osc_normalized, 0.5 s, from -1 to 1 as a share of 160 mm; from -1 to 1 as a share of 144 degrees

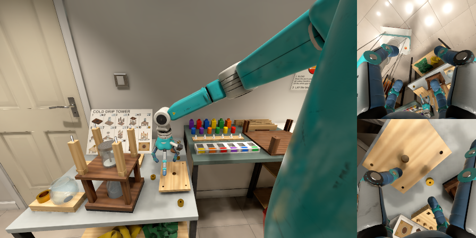R 477 -384 114, 0 0 -100, 73 68 0, 64, tips 0 -39 123, 94 0 110, 0 39 123, -92 0 112. L 307 320 527, 1 0 -100, 63 77 0, 77, tips 0 45 123, 45 0 123, 0 -46 123, -46 0 123. Base. Head -50 20. Camera 136 -71 485, 61 -72 -34, -77 -64 0

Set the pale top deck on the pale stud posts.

[-0.005, -0.002, -0.124, 0.000, 0.000, 0.000, -0.02, 0.000, 0.000, 0.000, 0.000, 0.000, 0.000, 0.000, 0.000, 0.000, 0.004, 0.000, 0.004, 0.000, 0.000, 0.000, 0.000, 0.000, 0.000, -0.23, 0.000, 0.000, 0.000, 0.000, 0.000, 0.000, 0.000, 0.000, 0.000, 0.000, 0.000, 0.000, 0.000, 0.000, 0.000, 0.000, 0.000]
